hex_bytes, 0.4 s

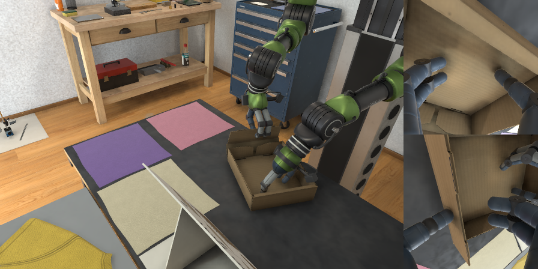R 183 526 741, 8 92 -39, 20 -40 -89, 41, tips 0 -29 129, 12 28 131, -12 28 131. L 216 596 602, -14 97 21, -77 3 -63, 64, tips 0 41 145, 12 -40 146, -12 -40 146. Base. Camera 617, 1 58 82, 100 -1 0

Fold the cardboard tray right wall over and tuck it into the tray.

7FF8747E873A81180AB0A8008008008008008008008008008008008008008008007A3800800800800800800800800800800800800
